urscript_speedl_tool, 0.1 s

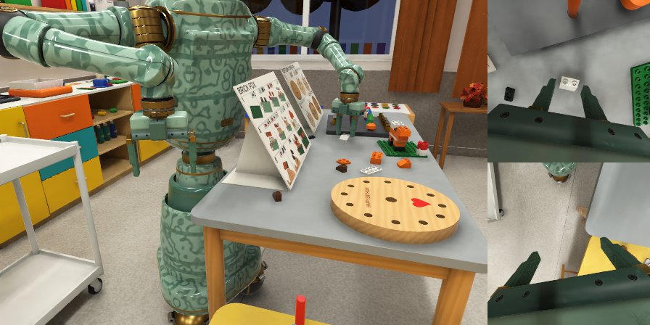R -176 259 659, 0 100 1, 99 0 12, 110. L 387 338 1215, -1 100 0, 74 1 -68, 47. Base. Camera 1110, -1 35 94, 100 1 0

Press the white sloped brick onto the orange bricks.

speedl(in_tool([0.000, 0.000, 0.000, 0.00, 0.00, 0.00]), a=5) # right
rq_move(0) # right
speedl(in_tool([0.003, 0.003, 0.053, 0.00, 0.00, 0.00]), a=5) # left
rq_move(145) # left
set_base([0.000, 0.000, 0.00])
